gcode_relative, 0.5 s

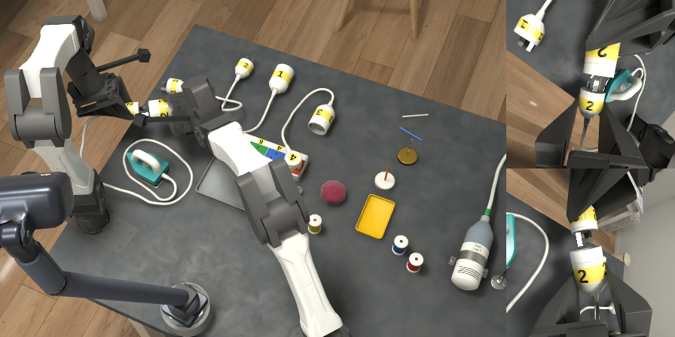R 341 290 92, 35 72 -60, 51 39 77, 45. L 291 352 102, -3 -33 -95, -75 -62 23, 36. Camera -251 -406 1346, 39 31 -87, 54 -84 -5

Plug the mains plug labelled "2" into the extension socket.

T1 G91 G1 X4.1 Y-3.4 Z-3.5 A-1.0 B0.1 C-1.9 S35.0
T2 G91 G1 X0.1 Y0.0 Z0.5 A0.0 B0.1 C0.1 S26.4
